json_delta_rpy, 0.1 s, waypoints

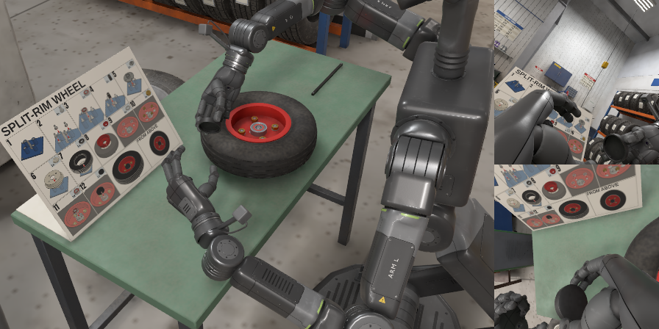R 491 187 220, -28 90 -32, 63 -8 -78, 45, tips 15 16 124, 23 76 125, 7 76 125, -10 42 56, -22 41 51. L 465 309 209, 29 -96 0, -82 -24 -51, 64, tips 15 -7 124, 23 -86 126, 6 -86 125, -10 -40 66, -22 -39 59. Base. Camera 42 1039 940, 29 -69 -66, -92 -39 0

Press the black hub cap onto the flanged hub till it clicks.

{"right": {"position": {"x": -1.5, "y": -34.2, "z": -7.6}, "rotation": {"roll": -10.9, "pitch": -5.4, "yaw": 5.0}, "grip": 0.33, "thumb": {"thumb_x": 1.1, "thumb_y": 13.6, "thumb_z": -2.2}, "index": {"index_x": -0.6, "index_y": -6.7, "index_z": -0.8}, "middle": {"middle_x": -0.1, "middle_y": -8.4, "middle_z": -1.9}, "ring": {"ring_x": 0.5, "ring_y": -1.2, "ring_z": 1.2}, "little": {"little_x": 0.7, "little_y": -0.9, "little_z": 0.7}}, "left": {"position": {"x": -12.7, "y": 20.0, "z": -3.6}, "rotation": {"roll": 12.3, "pitch": 5.1, "yaw": 2.0}, "thumb": {"thumb_x": 0.0, "thumb_y": -0.3, "thumb_z": 0.0}, "middle": {"middle_x": 0.0, "middle_y": 0.2, "middle_z": 0.0}, "ring": {"ring_x": -0.1, "ring_y": -0.5, "ring_z": -0.4}, "little": {"little_x": 0.2, "little_y": 0.0, "little_z": 0.0}}, "base": {"forward": 0.0, "left": 0.2, "turn_left": 0.0}}
